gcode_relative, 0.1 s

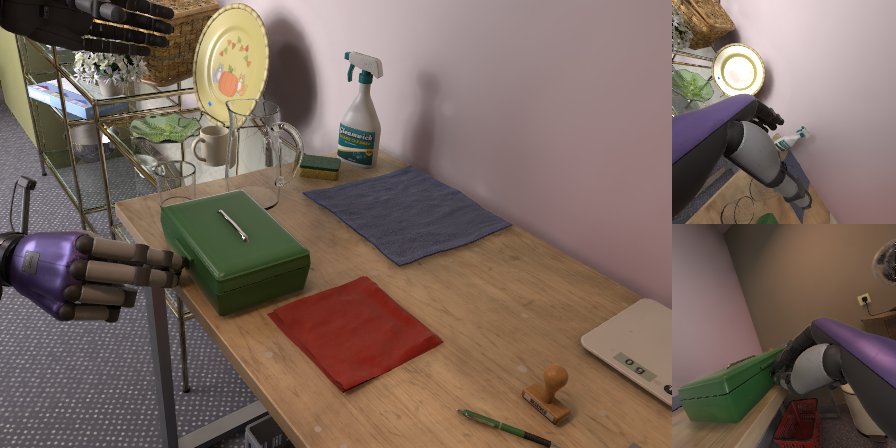R 771 55 29, 95 -2 -30, 15 -85 51, 0, tips 27 73 217, 41 96 220, 10 88 216, -17 72 101, -38 72 92. L 757 433 357, 88 -46 -11, -43 -88 21, 168, tips 26 18 216, 37 -182 218, 7 -183 219, -22 -184 213, -49 -181 180. Camera 777 -761 610, 28 81 -51, 96 -28 8

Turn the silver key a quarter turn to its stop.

T1 G91 G1 X0.0 Y0.0 Z0.0 A-3.3 B-1.7 C1.4 S0.0
T1 M100 (ring) 0.5 1.5 -1.3
